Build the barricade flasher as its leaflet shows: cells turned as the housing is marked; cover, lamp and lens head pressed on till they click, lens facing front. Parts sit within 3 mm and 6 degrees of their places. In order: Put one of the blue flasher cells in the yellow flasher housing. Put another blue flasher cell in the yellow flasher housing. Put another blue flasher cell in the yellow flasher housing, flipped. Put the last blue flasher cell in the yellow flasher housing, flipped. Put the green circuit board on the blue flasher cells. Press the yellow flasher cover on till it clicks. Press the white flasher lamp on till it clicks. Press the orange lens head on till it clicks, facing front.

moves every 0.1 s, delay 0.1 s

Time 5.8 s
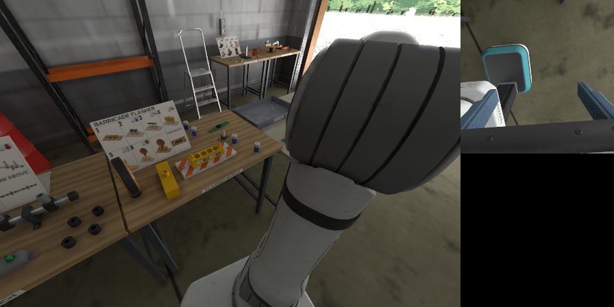C541 R574592355500600499593501538110e522516281

hold
B501500496
B505500485
B510500468
B516500448
R501500500 B520499430
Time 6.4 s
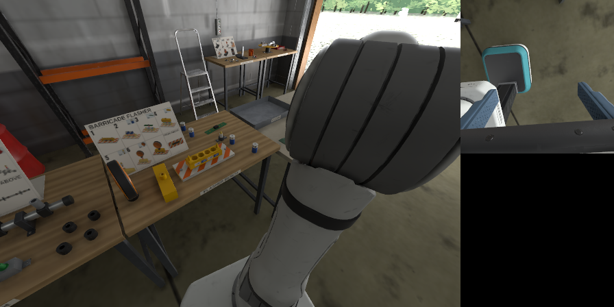C541 R574592355500600499593501538110e522516281

B524498413
B525498401
R501501500 B526498393
R501500499 B526497391
R501500501500501500500 B526496394
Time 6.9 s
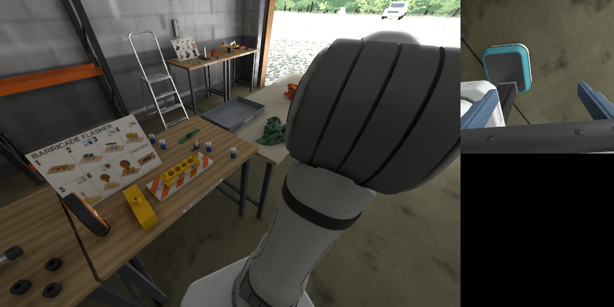C541 R575592355500600499593500538110e522516281

B522498403
B519497413
B515495433
B508496453
R499500499500499500500 B502496473
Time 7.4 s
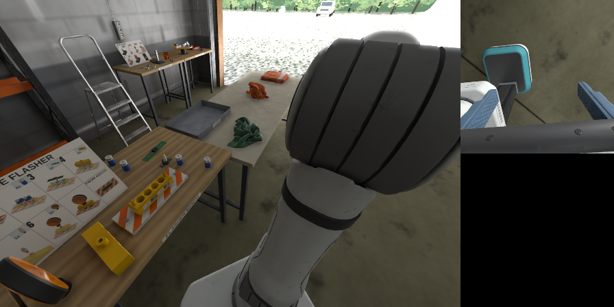C542 R575593354500600499593501537110e521517279

R498498496 B502494496
B507494514
B512494532
R498500501 B516495553
B520496576
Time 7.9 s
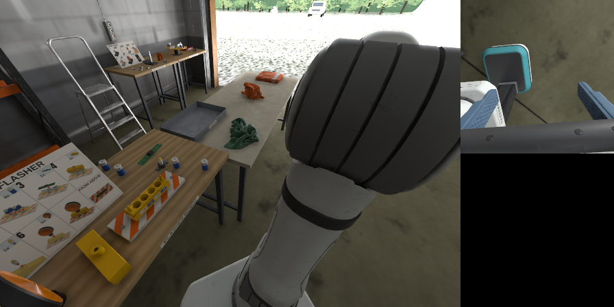C541 R574592355500600499593501538110e522516280

R499500501 B525497594
R498500502 B528498610
R498500501 B530498623
R500500500500499500500 B531500635
B534503640
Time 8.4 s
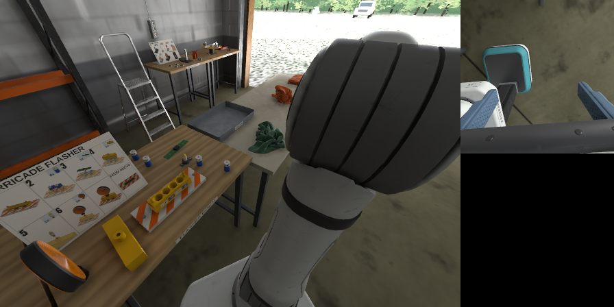C541 R574592355499600499593501538110e522517280

B533502640
B530500636
B532505627
B533507609
B525500586
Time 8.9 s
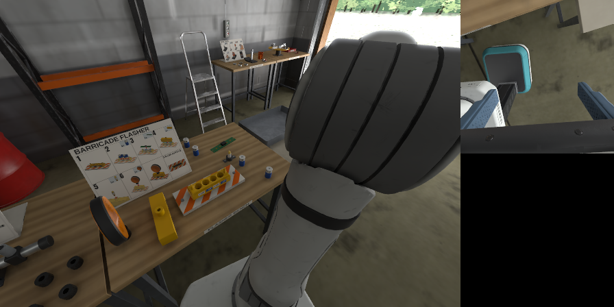C541 R574592355500600499592501539110e524516279

B520501579
R503500498 B515505559
B507504545
R505500497500501500500 B502504530
hold
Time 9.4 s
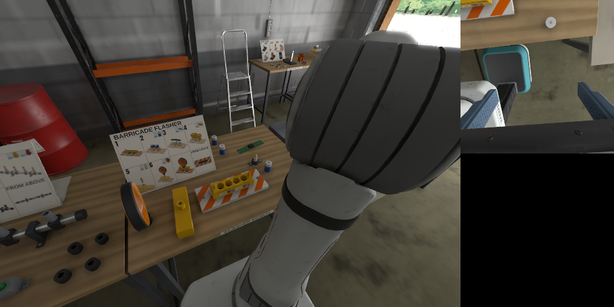C541 R574592355500600499592501538110e520517281

R497500500
hold
R503500500
hold
hold
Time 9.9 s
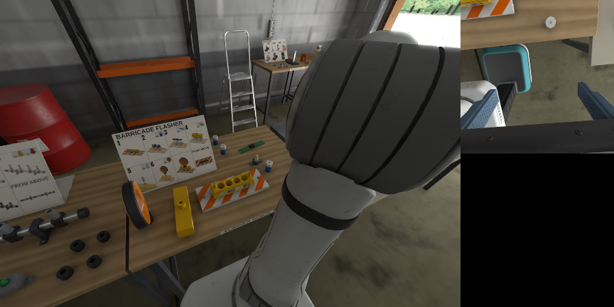C541 R574592355500600499593501538110e521516281

hold
hold
hold
hold
R495505513500500500490 B500500500
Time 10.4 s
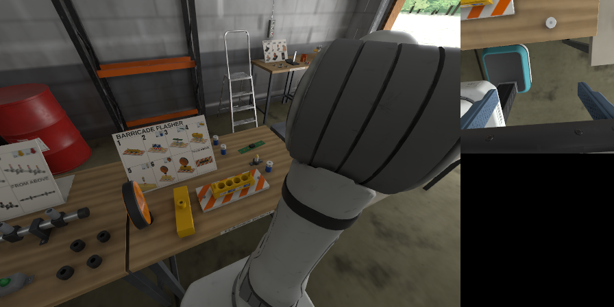C541 R574592355500600499593500538110e522516281

R488513526500500500473
R482526540
R480537546500500500460
R479544549501499500468
R478546549501499500469
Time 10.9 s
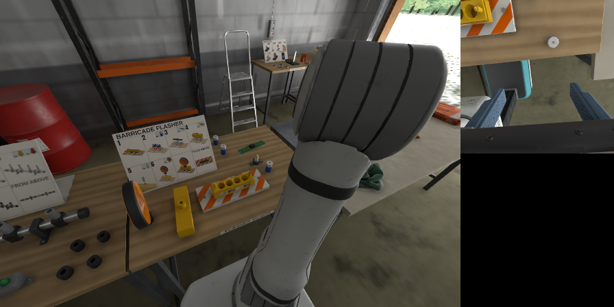C541 R567603371500600498593500538084e526518291

R478547548
R479548547
R479550547
R480550546
R480550545501499501500
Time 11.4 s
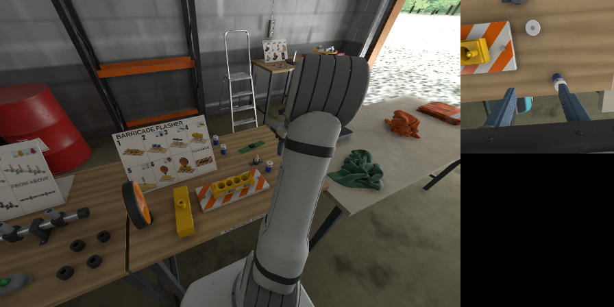C541 R557628395501600498592500539057e531525314

R482550542
R486544533
R490535523
R495519511
hold
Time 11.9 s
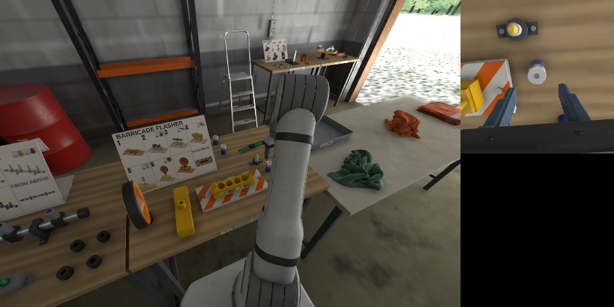C541 R550649411500600499592501539057e532538336

R500500500
R500500500501500500500
hold
hold
R500510500
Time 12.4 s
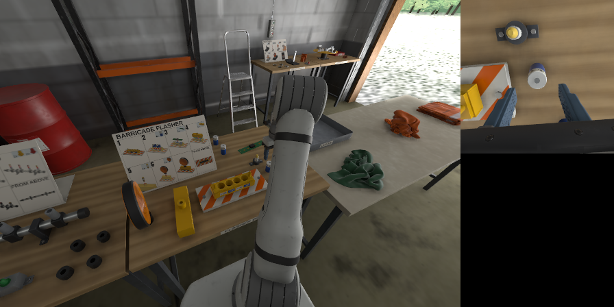C541 R549650412500600500592500539057e532539337

R500521500
R500528501
R500526501
R500523500
R500520500
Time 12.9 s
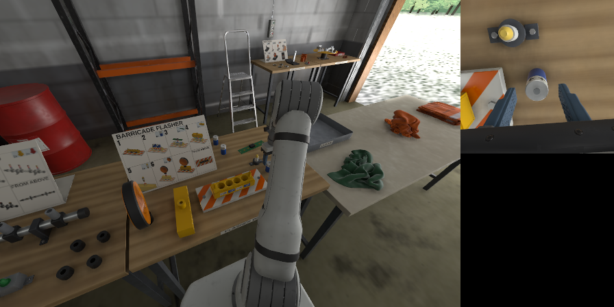C541 R549660412500600500592500539057e533543341

R500512500
hold
hold
R500499500500500500460
R500500500500500500460
R500500500500500500460
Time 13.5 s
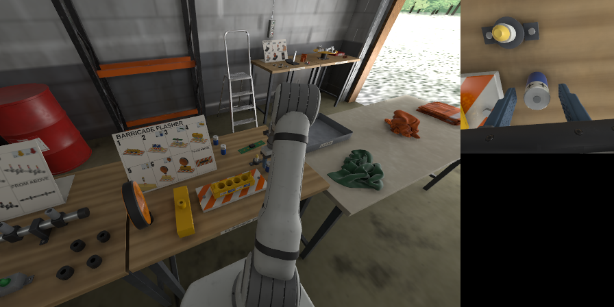C541 R549665412500600500592500539057e533545344

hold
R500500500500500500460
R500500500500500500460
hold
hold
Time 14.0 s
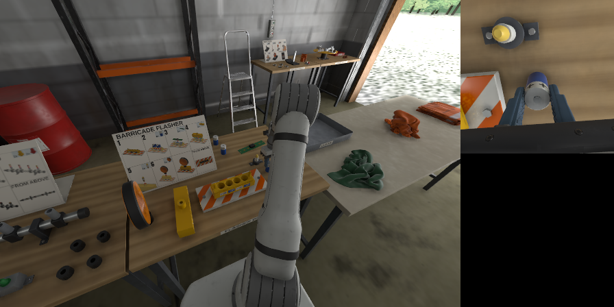C541 R549665412500600500592500539032e533545344

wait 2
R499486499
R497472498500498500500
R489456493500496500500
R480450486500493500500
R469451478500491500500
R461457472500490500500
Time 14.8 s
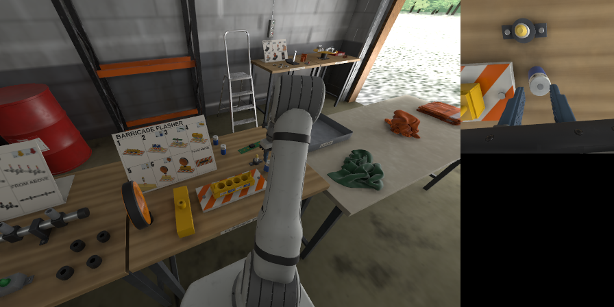C541 R545650409500600500590500544031e530537335

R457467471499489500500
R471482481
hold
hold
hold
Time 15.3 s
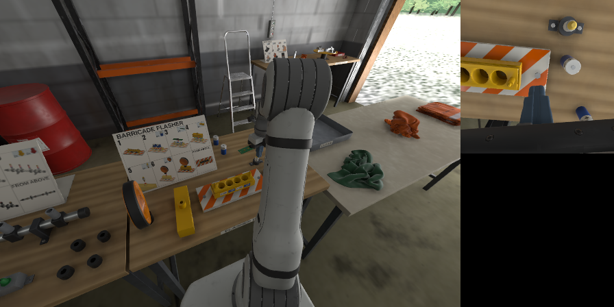C541 R530636400501600500583500555000e522528321

hold
R510500506500502500532
R521502514500505500540
R532516522499510500540
R535531525499512500540
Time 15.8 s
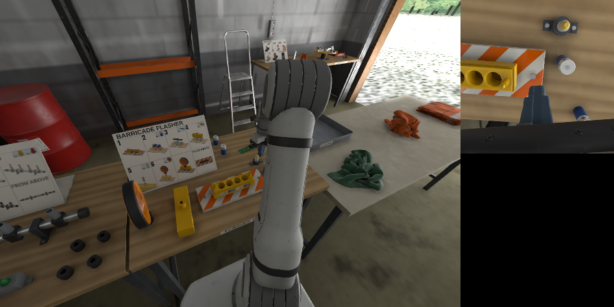C541 R534637402500600500585500553000e524529324

R529537520499511500540
R518531513500507500540
R507517505501504500533
hold
hold
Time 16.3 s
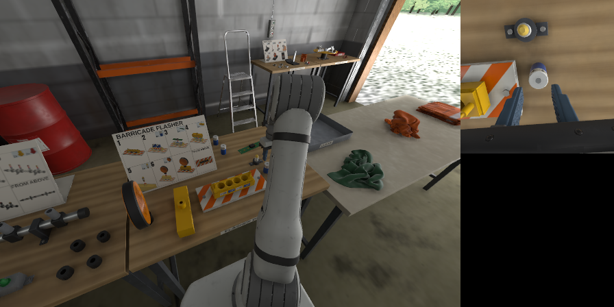C541 R546651410500600498592501540043e530538337

R500500499
hold
R500505500
R500514500
R500522500
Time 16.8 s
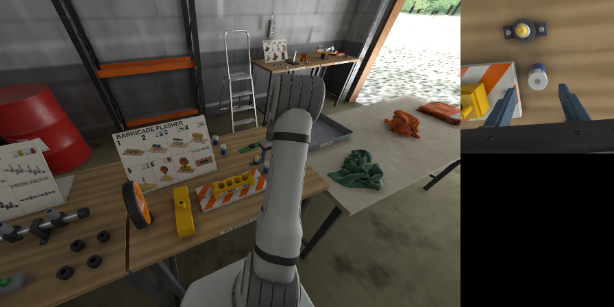C541 R546652410500600499592501539058e531539338

R500525500
R500523500500499499500
R500521500
R500515500500500500500
hold
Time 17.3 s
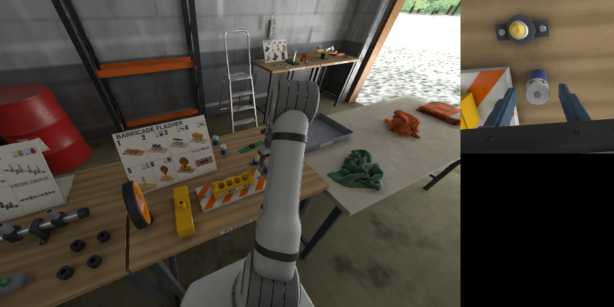C541 R546663410500600498592500540058e531543342

R501501500
hold
R500500500500500500460
R500500500500500500460
R500500499500500500460
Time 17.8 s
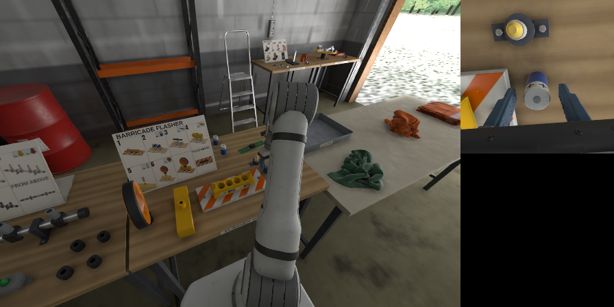C541 R546665410500600498592501540058e532544343

R500500500500500500460
R500500500500500500460
R500500500500500500467
hold
hold
hold
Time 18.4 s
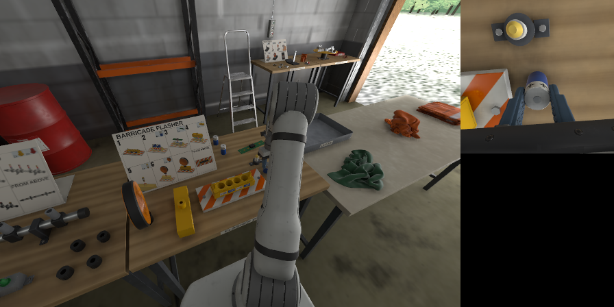C541 R546665410500600498592501540032e532544343

hold
R499487499500499500500
R497473498500498500500
R490458494500496500500
R482452487500494500500
R472452481500491500500
R464457475500489500500
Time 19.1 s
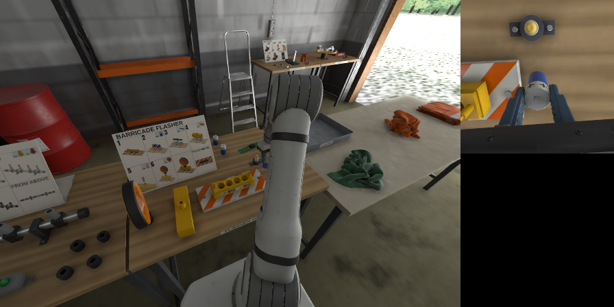C541 R542651408500600499590500544032e528537335

R458466470500488500500
R455473468499488500500
R452483466499488500500
R451493466499488501500
R454510467500490501500
